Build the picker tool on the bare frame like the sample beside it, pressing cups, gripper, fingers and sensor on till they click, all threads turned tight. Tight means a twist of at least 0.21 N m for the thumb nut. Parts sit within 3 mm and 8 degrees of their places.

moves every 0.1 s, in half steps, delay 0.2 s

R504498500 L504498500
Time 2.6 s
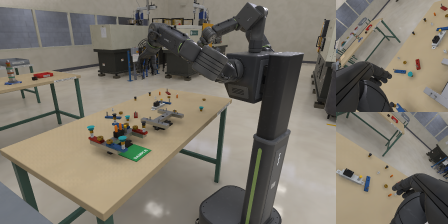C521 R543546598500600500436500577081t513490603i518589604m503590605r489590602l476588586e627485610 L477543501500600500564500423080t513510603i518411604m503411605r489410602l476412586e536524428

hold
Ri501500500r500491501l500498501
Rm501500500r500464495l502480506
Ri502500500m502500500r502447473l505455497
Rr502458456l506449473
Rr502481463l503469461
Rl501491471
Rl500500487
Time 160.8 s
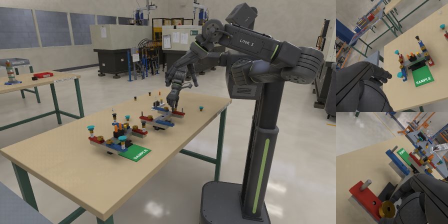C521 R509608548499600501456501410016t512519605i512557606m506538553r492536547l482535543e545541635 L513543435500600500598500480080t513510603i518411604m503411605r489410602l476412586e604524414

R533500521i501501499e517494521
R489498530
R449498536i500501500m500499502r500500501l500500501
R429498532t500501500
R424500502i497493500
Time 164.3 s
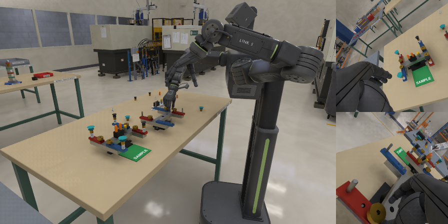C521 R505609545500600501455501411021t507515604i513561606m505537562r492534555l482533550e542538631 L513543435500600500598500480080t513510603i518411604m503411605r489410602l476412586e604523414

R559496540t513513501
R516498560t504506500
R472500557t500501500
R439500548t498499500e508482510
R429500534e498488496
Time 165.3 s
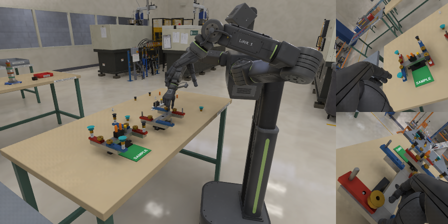C521 R503609550501600500455500411018t513517605i513560605m505537562r492534555l482533550e544536633 L513543436500600500598500480080t513510603i518411604m503411605r489410602l476412586e604524414

R575498470
R574498504t511505500
R559496538t514513500e529496543
R516498558t505506500
R472500557t500501500
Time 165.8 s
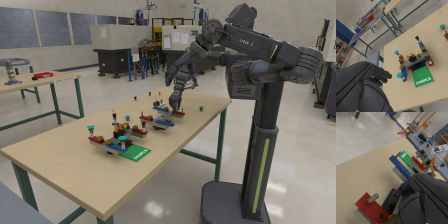C521 R514608544500600500455500411021t512515605i513561605m505537562r492534555l482533550e542536631 L513543435500600500598500480080t513510603i518411604m503411605r489410602l476412586e604524414

R441500548t498499500
R433500540t498499500
R445500534i498491499
R471500523i499487499
Ri499496500
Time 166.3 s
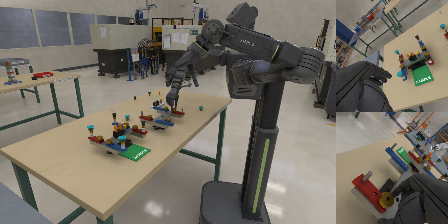C521 R507608553500600500456500410021t513518604i513566606m505537562r492534555l482533550e546533636 L513543434500600500598500480080t513510603i518411604m503411605r489410602l476412586e604524414

Ri499500500
Ri500501500
hold
hold
hold
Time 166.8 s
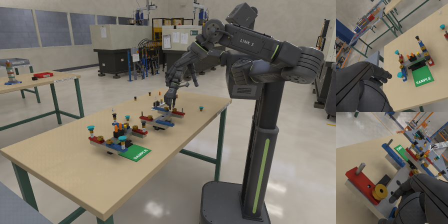C521 R505608555500600500455500411019t513517605i513561605m505537562r492534555l482533550e546533636 L513543435500600500598500480080t513510603i518411604m503411605r489410602l476412586e604524414

R504500504
hold
hold
hold
hold
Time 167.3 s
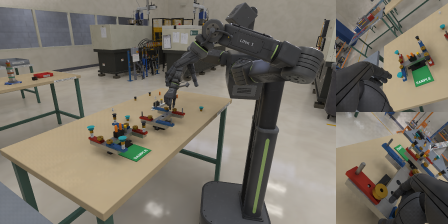C521 R505609556500600500455500411019t513517605i513561605m505537562r492534555l482533550e546534637 L513543435500600500598500480080t513510603i518411604m503411605r489410602l476412586e604524414

R487498470
R478498443e464498447
R500498432
R534498443
R563498456
R575498472
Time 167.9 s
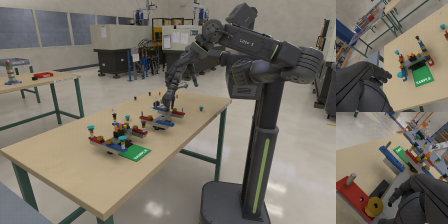C521 R503609547500600501455501411019t513517605i513561605m505537562r492534555l482533550e542533630 L513543435500600500598500480080t513510603i518411604m503411605r489410602l476412586e604524414

R576498504t511506501
R559496538t512512500
R516498558t504505500
R472500559t500501500e521476523
R439500548t498499500e506474502
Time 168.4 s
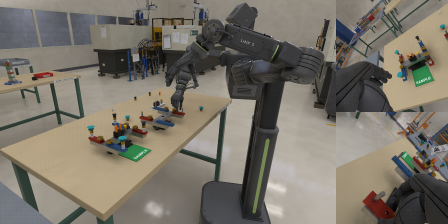C521 R516608547500600500455500411018t514518605i513561605m505537562r492534555l482533550e543534632 L514543434500600500598500480080t513510603i518411604m503411605r489410602l476412586e605524414

R429500536
R424500504
R445502466i498487499
R488500444i500496500
R532498443i500499500
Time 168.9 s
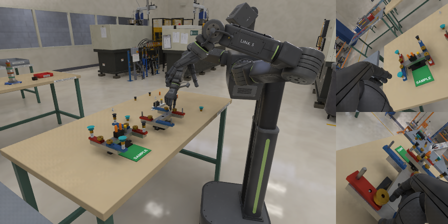C521 R505609553500600500455500410019t513518604i513563605m505537562r492534555l482533550e545531634 L513543435500600500598500480080t513510603i518411604m503411605r489410602l476412586e604524414

R565496452
R575496468e498498496
R574496504t510506501e513500520
R557496540t511512500
R516500560t504505500
